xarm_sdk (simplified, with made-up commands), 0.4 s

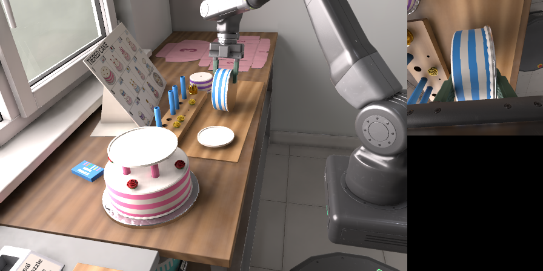R 506 -383 119, 3 26 -96, -100 7 -1, 56. Base. Camera 282 734 612, 23 -81 -53, -97 -24 -6
arm.set_servo_cartesian([505.7, -382.8, 119.3, -179.3, 15.2, -93.7])
arm.set_gripper_position(434)
base.move(0.0, 0.0, 0.0)

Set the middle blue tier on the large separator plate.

arm.set_servo_cartesian([486.5, -368.5, 122.7, -169.0, 8.6, -92.5])
arm.set_gripper_position(412)
